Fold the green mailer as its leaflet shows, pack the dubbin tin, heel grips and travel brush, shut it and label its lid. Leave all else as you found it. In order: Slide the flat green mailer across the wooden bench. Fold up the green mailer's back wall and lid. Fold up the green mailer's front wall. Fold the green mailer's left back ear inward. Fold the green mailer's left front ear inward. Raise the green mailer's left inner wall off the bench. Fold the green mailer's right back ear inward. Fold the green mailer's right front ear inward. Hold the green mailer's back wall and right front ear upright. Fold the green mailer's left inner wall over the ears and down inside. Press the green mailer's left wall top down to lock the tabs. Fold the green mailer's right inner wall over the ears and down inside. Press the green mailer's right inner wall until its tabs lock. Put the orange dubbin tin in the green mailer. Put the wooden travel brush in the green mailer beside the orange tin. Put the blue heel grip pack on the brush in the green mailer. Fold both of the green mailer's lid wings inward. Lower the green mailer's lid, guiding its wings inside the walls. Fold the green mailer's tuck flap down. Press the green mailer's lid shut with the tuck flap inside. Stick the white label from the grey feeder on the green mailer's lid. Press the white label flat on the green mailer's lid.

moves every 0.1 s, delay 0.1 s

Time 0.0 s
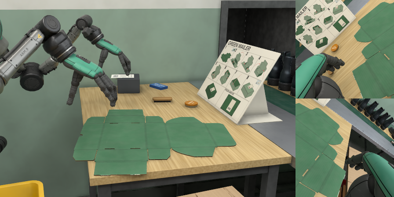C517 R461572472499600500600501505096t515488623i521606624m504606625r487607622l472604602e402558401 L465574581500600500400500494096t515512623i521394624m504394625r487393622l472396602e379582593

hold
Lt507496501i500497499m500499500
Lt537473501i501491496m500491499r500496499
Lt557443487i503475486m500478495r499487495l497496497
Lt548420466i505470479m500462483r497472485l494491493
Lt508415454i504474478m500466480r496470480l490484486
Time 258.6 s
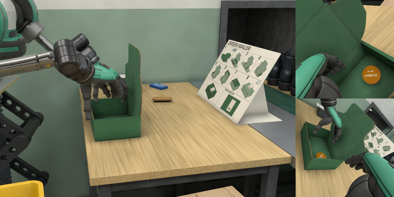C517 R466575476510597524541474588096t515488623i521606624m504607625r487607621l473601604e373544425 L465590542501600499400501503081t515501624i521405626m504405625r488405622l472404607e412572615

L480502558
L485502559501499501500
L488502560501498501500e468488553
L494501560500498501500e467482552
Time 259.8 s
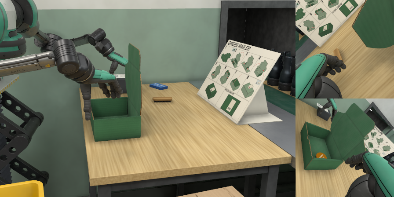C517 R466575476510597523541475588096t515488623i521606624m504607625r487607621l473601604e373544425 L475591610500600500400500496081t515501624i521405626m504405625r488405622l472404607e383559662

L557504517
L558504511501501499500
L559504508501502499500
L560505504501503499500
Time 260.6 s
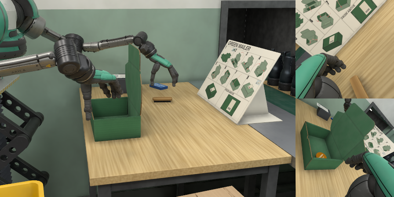C517 R466576476510597523541475588096t515488623i521606624m504607625r487607621l473601604e373544425 L518595619499600500400499500081t515501624i521405626m504405625r488405622l472404607e412557642

hold
hold
hold
hold
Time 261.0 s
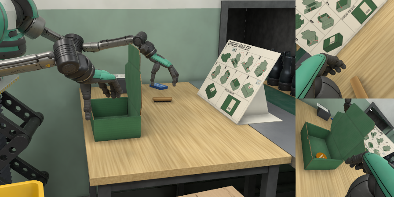C517 R466575476510597523541475588096t515488623i521606624m504607625r487607621l473601604e373544425 L518595619500600500400500500081t515501624i521405626m504405625r488405622l472404607e413558642

hold
L500500500
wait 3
L499507499t500506500i500494500m500494500r500494500l500495498
L499513498500499500500t500511499i500490499m500489500r500491500l500492496
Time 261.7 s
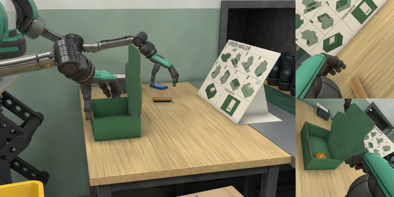C517 R466575476510597523541475588096t515488623i521606624m504607625r487607621l473601604e373544425 L518595619500600500400500500082t515502625i521404626m504405625r488404622l472404606e413558642

L499517498500498500500i500492498r500492500
L499516498i500496499r500494500
L499517499
L499517500
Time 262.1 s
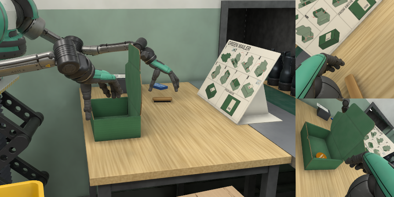C517 R466575476510597523541475588096t515488623i521606624m504607625r487607621l473601604e373544425 L517602618500600500400500498096t515512623i521394624m504394625r487394622l472396603e412560641

L500517500l500499500
L500515500
L500512500
L500509500
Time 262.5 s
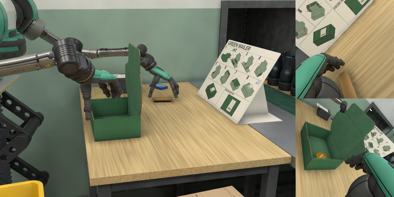C517 R466575476510597523541475588096t515488623i521606624m504607625r487607621l473601604e373544425 L517609618500600500400500498096t515512623i521394624m504394625r487393622l473397603e411562639

L500508500
L500507500
hold
hold
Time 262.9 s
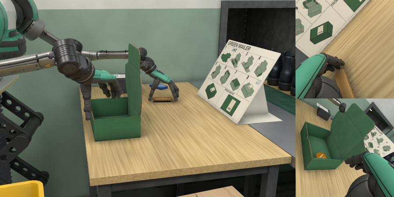C517 R466575476510597523541475588096t515488623i521606624m504607625r487607621l473601604e373544425 L517612618500600500400500498096t515512623i521394624m504394625r487393622l473397603e411563638

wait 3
L499499501
Le500498504
hold
L500499500
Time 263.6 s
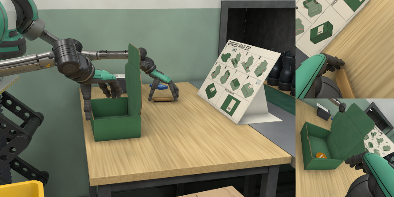C517 R466575476510597523541475588096t515488623i521606624m504607625r487607621l473601604e373544425 L517612618500600500400500498096t515512623i521394624m504394625r487393622l472397603e411562639

hold
Lt500492502i500502501m500503500r500503500l500503502
Lt500490501i500505501m500505500r500505500l500504502
Lm500505500l500504502
Lt500495500i500503500m500505500r500504500l500505502
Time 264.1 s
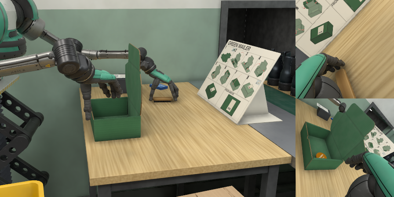C517 R466575476510597523541475588096t515488623i521606624m504607625r487607621l473601604e373544425 L517612618500600500400500498093t515505624i521398625m504397625r487396622l473400605e411562639

Lt500494500i500499499m500505500r500504500l499505502
Lt500498500m500501500r500504500l499505502
Lr500504500l499506501
Lr500504500l500504500
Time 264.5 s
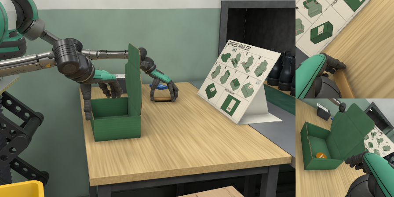C517 R466575476510597523541475588096t515488623i521606624m504607625r487607621l473601604e373544425 L517612618500600500400500498084t516501624i521404627m504400625r488401622l473410609e411562639

Li500495498r500504500l500501499
Lt500491501m500502500r500501500l499487495
Lt500483501i500498500m500504501r500501500
Lt500479500i500502500m500506500r500503500
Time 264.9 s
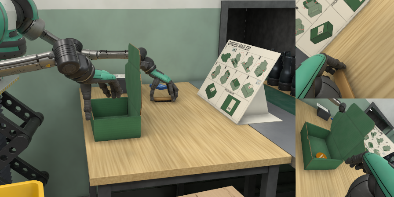C517 R466575476510597523541475588096t515488623i521606624m504607625r487607621l473601604e373544425 L517612618500600500400500498084t516501624i521404627m504400625r487403622l473415610e411562639

Lt499482500
Lt499483500i500503501m501510500r501506501
Lt500487498i500507500m500508500l499501500
Lt500489498i500509499m500508500r500502500l500504501
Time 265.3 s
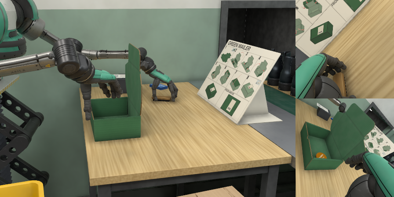C517 R466575476510597523541475588096t515488623i521606624m504607625r487607621l473601604e373544425 L517612618500600500400500498061t516482625i521406627m504406625r487406622l473407608e411562639

Lt499501500i500495497m500503500r500504499l500505501
Lt499502501i500494498m500505500l499503500
Li500500499m500505500r500505500l499500499
Lm500505500r500506500l499498499
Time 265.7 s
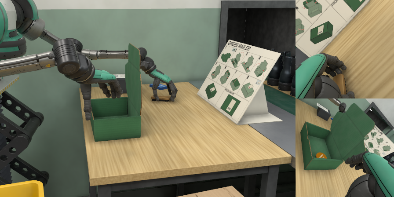C517 R466575476510597523541475588096t515488623i521606624m504607625r487607621l473601604e373544425 L517612618500600500400500498052t515478624i521407625m504413625r488410621l474416611e411562639

Lt500499500i500505500m500505500l499497498
Lt500499500i500505500m500505500r500505500l499497498
Lt500499500i500505500m500505500r500505500l499492498
Lt500499500i500505500m500505500r500505500
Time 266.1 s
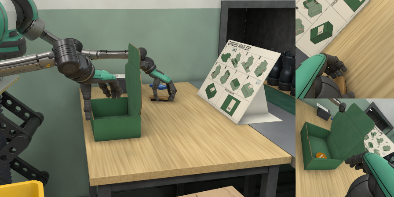C517 R466575476510597523541475588096t515488623i521606624m504607625r487607621l473601604e373544425 L517612618500600500400500498045t515477624i521413625m504420625r488417621l473418611e411562639

Lt500498500i500505500m500505500r500505500
Li500505500m500505500r500505500
Lt500498500i500505500m500505500r500505500
Lt500498500i500505500m500505500r500505500
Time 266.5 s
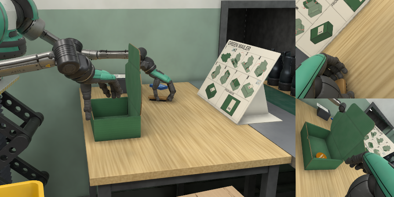C517 R466575476510597523541475588096t515488623i521606624m504607625r487607621l473601604e373544425 L517612618500600500400500498037t515475624i521420625m504426625r488423621l472410609e411562639

Lt500498500i500505500m500505500r500505500
Lt500498500i500505500m500505500r500505500
Lt500498500i500505500m500505500r500505500
Lt500497500i500505500m500505500r500505500
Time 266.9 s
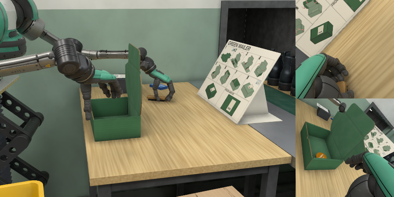C517 R466575476510597523541475588096t515488623i521606624m504607625r487607621l473601604e373544425 L517612618500600500400500498029t515473624i521426625m504433625r488430621l472410609e411562639

Li500505500m500505500r500505500
Lt500497500i500505500m500505500r500505500
Lt500497500i500505500m500505500r500505500
L500498499t500506500i500497500m500491500r500494500l500516501
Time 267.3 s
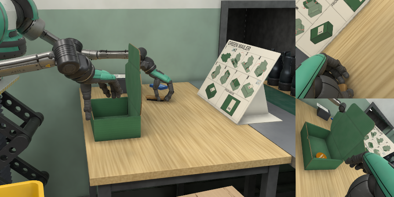C517 R466575476510597523541475588096t515488623i521606624m504607625r487607621l473601604e373544425 L517612618500600500400500498019t515470624i521433625m504439625r488436622l472410609e411562639

L500493497t500513500i500490500m500485500r500487500l500510501
L500486496500499500500t500517500i500485500m500484500r500483500l500499499
L500478498500497500500m500487500r500487500l500494499
L499476500500492500500r500493500
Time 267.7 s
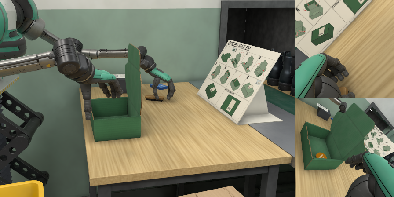C517 R466575476510597523541475588096t515488623i521606624m504607625r487607621l473601604e373544425 L517609617500600500400500497040t515481624i521425625m504427626r488425622l472419610e411562640

L497483504500481500500
L495492506500471500500t500501500
L494495506500467500500
L494495505500467500500
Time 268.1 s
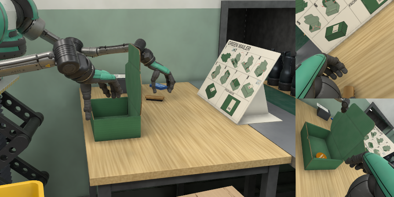C517 R466575476510597523541475588096t515488623i521606624m504607625r487607621l473601604e373544425 L516602619500600500404500472053t515487624i521419625m504419626r488418622l472416609e412562639

L494495506500466500500
L494495506501466500500
L495495506501466500500
L494496505500466500500e516492480
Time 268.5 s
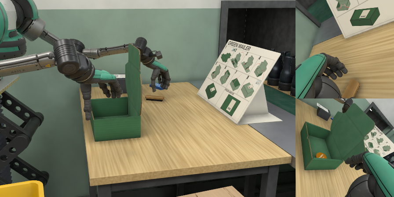C517 R466575476510597523541475588096t515488623i521606624m504607625r487607621l473601604e373544425 L513600621501600500429500430053t515488624i521419625m504419626r488418622l472416609e415563632

L494495506500467500500
L495496505501472501500
L497498502500484501500
hold
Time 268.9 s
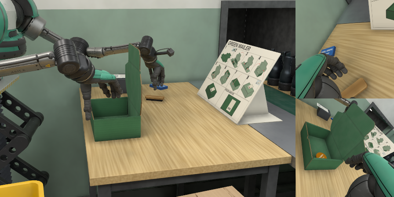C517 R466575476510597523541475588096t515488623i521606624m504607625r487607621l473601604e373544425 L511599624500600500468500405053t515488624i521419625m504419626r488418622l472416609e421559624

hold
hold
hold
L497510502t500495500i500504500m500505500r500504500l500504500
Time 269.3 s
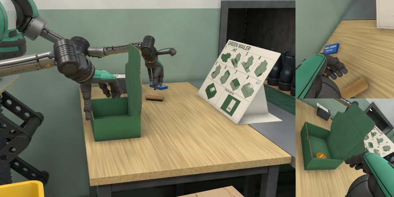C517 R466575476510597523541475588096t515488623i521606624m504607625r487607621l473601604e373544425 L511598624500600500472500404053t515488624i521419625m504419626r488418622l472416609e422559623

L494521505i500502500m500502500r500505500l500505500
L495527504t500498500m500502500r500502500l500501500
L498525502t500498500i500502500m500502500r500502500l500502500
L500520500t501491499i500505499m500504499
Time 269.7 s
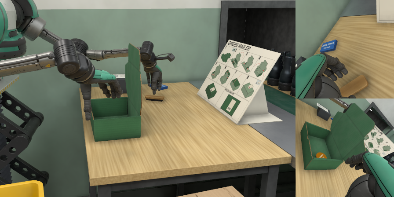C517 R466575476510597523541475588096t515488623i521606624m504607625r487607621l473601604e373544425 L509606625500600500472500404047t515484624i521422625m504422626r488422622l472420609e420562624

L500514499t500498500i500501500m500501500
L500507499t500502500i501500500
hold
hold
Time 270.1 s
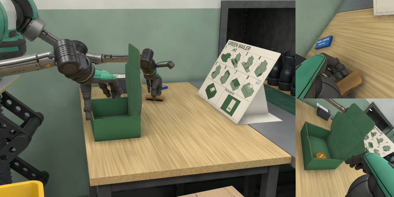C517 R466575476510597523541475588096t515488623i521606624m504607625r487607621l473601604e373544425 L509612625500600500472500404042t515481624i521424625m504424625r488423622l472421609e419563622

hold
Lt500495500i500505500m500505500r500505500l500504500
hold
Lm500505500r500505500l500504500
Lt500496500i500504500m500506500r500505500l500505500
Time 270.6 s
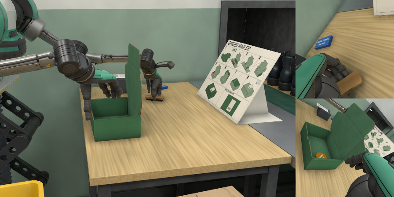C517 R466575476510597523541475588096t515488623i521606624m504607625r487607621l473601604e373544425 L509612625500600500472500404035t515479624i521428625m504428626r488428622l472425609e419563622

Li500504500m500505500r500505500
Lt500496500i500504500m500506500r500505500l500505500
Lt500496500i500504500m500506500r500505500l500505500
Lt500501500i500504500m500500499r500505500l500505500
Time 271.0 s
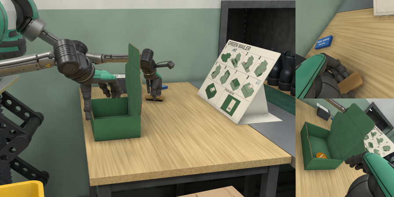C517 R466575476510597523541475588096t515488623i521606624m504607625r487607621l473601604e373544425 L509612625500600500472500404028t515476624i521433625m504434626r488434622l472431609e419563622

Lt500496499i499501500m500502499r500505500l500505500
Lt500488498i499503499m500503499r500501499
Lt501481495i500506498m500505498r500502499
Lt501481495i500507498
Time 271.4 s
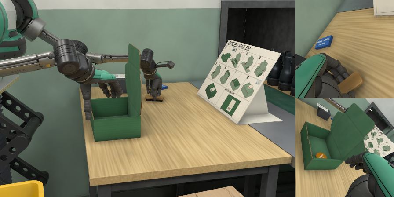C517 R466575476510597523541475588096t515488623i521606624m504607625r487607621l473601604e373544425 L509612625500600500472500404026t516475624i521434625m504435625r488436622l472436609e419563622

Lt500482495i500509498m500507498l500502500
Li500510497
hold
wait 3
L500492500
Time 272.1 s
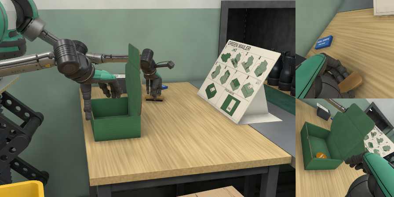C517 R466575476510597523541475588096t515488623i521606624m504607625r487607621l473601604e373544425 L509612625500600500472500404025t516474624i521434625m504435626r487436622l472439609e419563622

L500479500
L500467501
L499464501t498483495i499509498
L499472500
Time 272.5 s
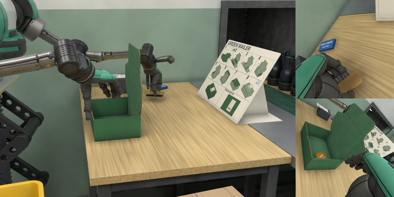C517 R466575476510597523541475588096t515488623i521606624m504607625r487607621l473601604e373544425 L509604625500600500472500404025t516474624i521434625m504435626r487436622l472439609e420562623

L500486500
hold
hold
hold
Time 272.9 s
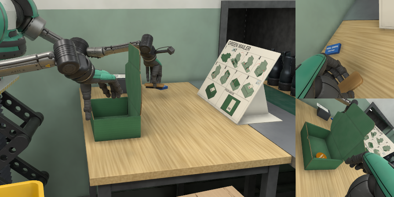C517 R466575476510597523541475588096t515488623i521606624m504607625r487607621l473601604e373544425 L509597625500600500472500404025t515474624i521434625m503435626r487436622l472439609e421560624

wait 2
Le500503497
Le498507491
Le497510485
L500499499e497509483
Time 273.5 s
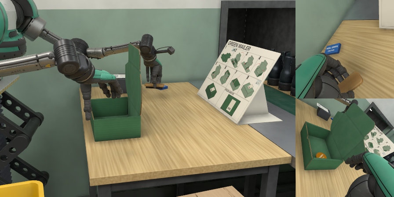C517 R466575476510597523541475588096t515488623i521606624m504607625r487607621l473601604e373544425 L509597625500600500472500404025t515474624i521434625m503435626r487436622l472439609e420561623

Le498506489
hold
hold
hold
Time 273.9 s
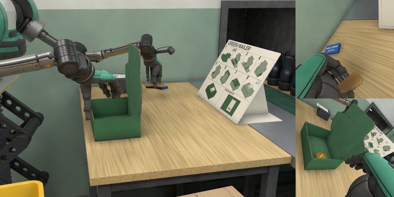C517 R466575476510597523541475588096t515488623i521606624m504607625r487607621l473601604e373544425 L509597625500600500472500404025t515474624i521434625m503435626r487436622l472439609e420564618

L479497494500509500500
L458494487500519500500
L446493482500525500500
L444491478500526500500
